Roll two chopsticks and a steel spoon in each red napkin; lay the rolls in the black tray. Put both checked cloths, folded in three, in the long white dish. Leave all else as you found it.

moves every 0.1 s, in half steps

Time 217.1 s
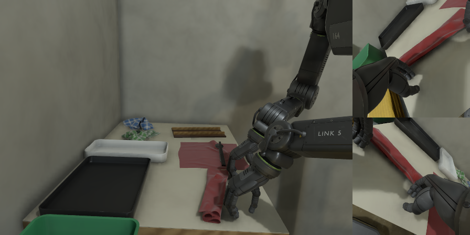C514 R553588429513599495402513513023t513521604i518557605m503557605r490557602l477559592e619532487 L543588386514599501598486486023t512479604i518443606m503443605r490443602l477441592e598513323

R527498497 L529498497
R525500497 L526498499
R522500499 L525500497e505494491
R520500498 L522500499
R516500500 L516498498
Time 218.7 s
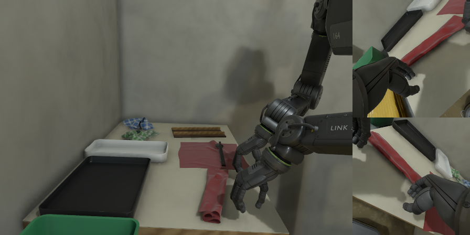C514 R556584429509599495402510516023t513521604i518557605m503557605r490557602l477559592e622533488 L545584386510599502598491483023t512479604i518443606m503443605r490443602l477441592e599511319

R463478510 L450480510
R458484511500500502500 L448484510
R458490513 L448490512
R458494513 L448494512
R458498513 L450498512
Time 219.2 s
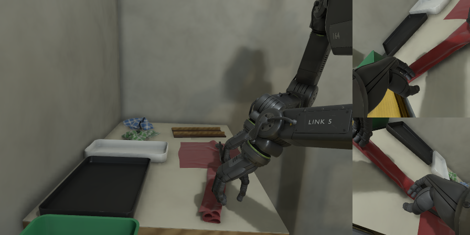C514 R547581431509600495402509517023t513521604i518557605m503557605r490557602l477559592e617532487 L534581388510599502598491482023t512479604i518443606m503443605r490443602l477441592e593511323

R458500511e466494500 L450500512
R467504510 L458502511
R475504507 L469502510
L483502506
R496500503
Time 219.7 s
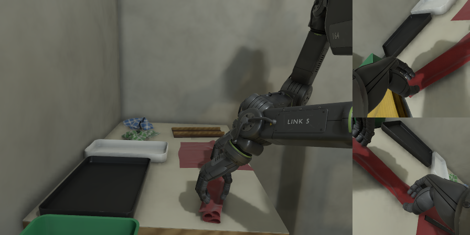C514 R539582433508600495402509517023t513521604i518557605m503557605r490557602l477559592e612531487 L525582389510599502598491482023t512479604i518443606m503443605r490443602l477441592e588512327

hold
hold
R500500502500500502500t500505500i500496500m500495500r500495500l500495500 L500500502500500502500t500496501i500507500m500505500r500506500l500505500
R498502502501502504500 L498502502500500504500
R496504501501502506500t500505500i500496500m500495500r500495500l500495500 L496504503501500508500t500495500i500507499m500505500r500506500l500505500
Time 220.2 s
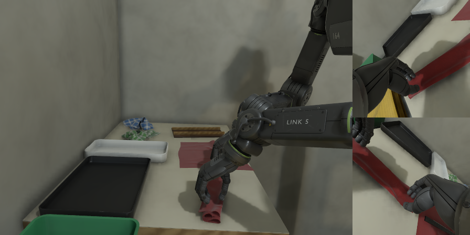C514 R539582433507600495402508517017t513524604i518555605m503554605r490554602l477555592e612531487 L525582390509600502598492482017t513477605i518447606m503446606r490447602l477445592e588512328

R494506501501502508500t500504500i500495500m500495500r500495500l500495500 L494504503501502508500t500494500i500504500m500505500r500504500l500505500
R492506503501502508500t500504500 L494506503501502510500t500495498i500503499m500501499
R492506503503502510500t500501500i500499500m500499500 L492506503501502510500t501489497i500506498m500502499
R494506503503502508500t500506498i500497499m500498499 L494506503501500508500t500498499i500502499
R496504501501502508500t500501500i500498500m500499500 L496504503501500506500t501493498i500504499m500503499
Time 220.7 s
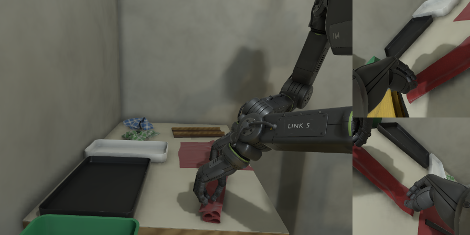C514 R537583434501600497402502519008t513529604i518550605m503549605r490549602l477550592e612531486 L523584390502600503598498481002t513467603i518454604m503450605r490451602l477449592e589514329

R498502502t500505498i500497499m500498499 L498502504t501489496i499506498m500505499
Rt501511496i500495498m500497498 Lt502484494i499508497m500505499
Rt502517494i499492497m500495498 L502498502500500502500t499506502i500496501m500499501
Rt501513495
Rt501506498i500496499m500499500 Lt500508503
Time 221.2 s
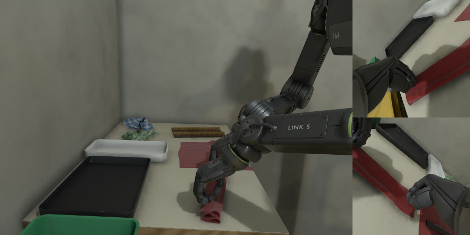C514 R536584434499600496402500519000t513540601i517547604m503545603r490549602l477550592e612531486 L522584391500600503598500481001t512466603i517453605m503453605r490451602l477450592e589514329

Rt500490504i501502501m500504502
R502500500 L502502500
R502504500 L502504500
R502508500 L502508502500502500500
R500510500 L502510502
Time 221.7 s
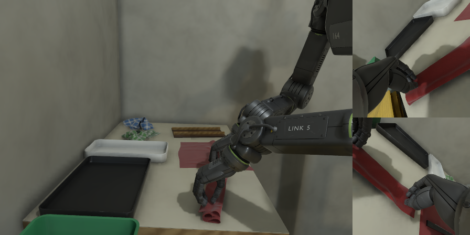C514 R536585434499600497402500519005t513531605i518549605m503548605r490549602l477550592e612532486 L522585390500600503598500481006t512470605i518452605m503452605r490451602l477450592e590514329

R500512500 L502510502
R500510500 L502510500
R502508502 L500508500e494498503
hold
hold
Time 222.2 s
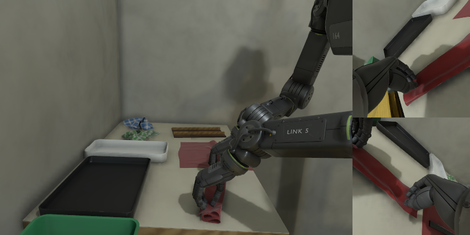C514 R536587434499600497402500519006t513530605i518549605m503548605r490549602l477550592e612532485 L522587391500600503598500480006t512470605i518452605m503452605r490451602l477450592e589514330

L502500500
R502500500
hold
hold
hold
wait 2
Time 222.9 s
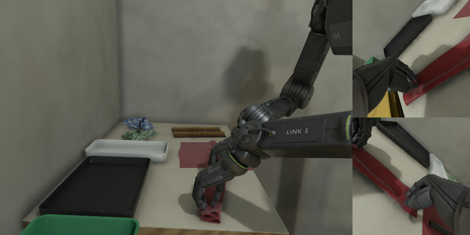C514 R536587433499600497402500519006t513530605i518549605m503548605r490549602l477550592e612532485 L522587390500600503598500481006t513470605i518452605m503452605r490451602l477450592e589514330

hold
R502500502
L502500500
hold
R502500500
R502502500 L502500502
L502502502
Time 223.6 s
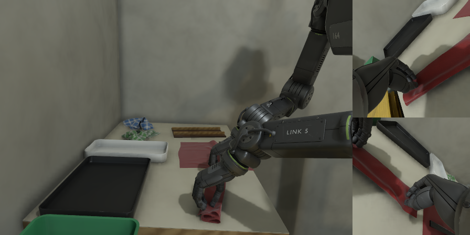C514 R536587434499600496402500519006t513530605i518549605m503548605r490549602l477550592e612532485 L522587390500600503598500481006t513470605i518452605m503452605r490451602l477450592e589514330

hold
hold
hold
Ri499500501
hold
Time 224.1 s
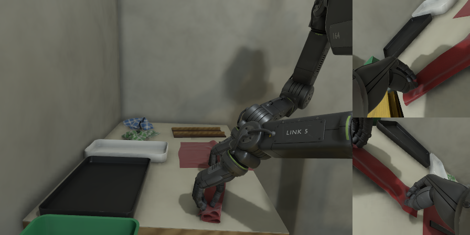C514 R536587434499600496402500519006t513530605i518549606m503548605r490549602l477550592e612532485 L522587391500600503598500481006t513470605i518452605m503452605r490451602l477450592e589515330

Ri499500500
hold
hold
hold
Ri501500500 Lt500500499
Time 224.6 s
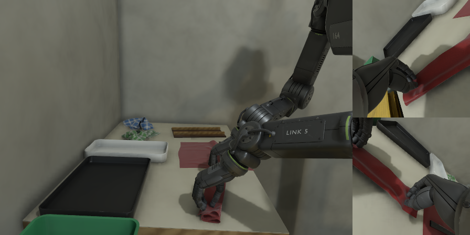C514 R536587434499600496402500519006t513530605i517549605m503548605r490549602l477550592e612532485 L522587391500600503598500481006t513470605i518452605m503452605r490451602l477450592e589515330

hold
hold
hold
Lt500498500i500501500r500505500l500505500
Lt501492498i500504499m500502499r500506500
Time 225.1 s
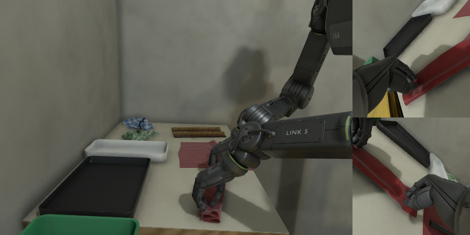C514 R536587434499600496402500519006t513530605i518549605m503548605r490549602l477550592e612532485 L522587391500600503598500481005t513469604i518452605m503452605r490453603l477452592e589515330

L504498500t502487496i500507498m500503499
R506500501 L508500499t501489496m500503499
R512500499 L512500499t500495498i500503499l500501500
R516500498 L514500498t500499500i499502499r500501500l500501500
R516500498 L514498498t500502501i499501500m500500501
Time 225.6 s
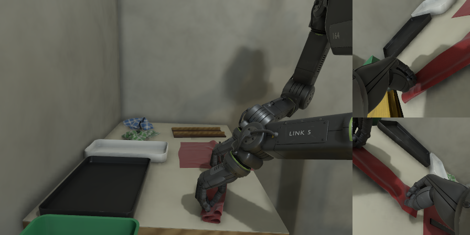C514 R538588433499600497402500519006t513530605i518549605m503548605r490549602l477550592e613532485 L524588390501600503598500481000t513463602i518454604m503455604r490457603l477455592e590515330

R516500498 L514498498t500503501m500499501l500501500
R516500498 L516500498t500503501i501500500r500501500
R516500498 L516500498l500501500
R516500498 L516500498t500502501i500499500
R516500498 L516500500
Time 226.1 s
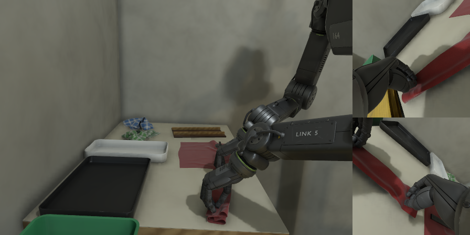C514 R541588433499600496402500519006t513530605i518549605m503548605r490549602l477550592e615532485 L527588390500600503598500481000t512465603i518454605m503454605r490458603l477456592e592515328

R514500498 L516500498t500503501
R512500499
hold
R504500500
Ri499500500
